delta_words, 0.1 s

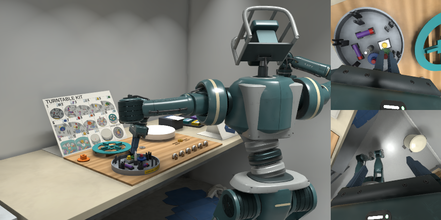R 599 268 1603, 0 100 -1, 97 0 25, 110. L -138 464 1360, -19 98 -7, -35 0 94, 12. Base. Camera 531, 0 20 98, 100 -1 0

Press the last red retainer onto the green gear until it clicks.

L down 5 tipaway 0 close 12 B500500500
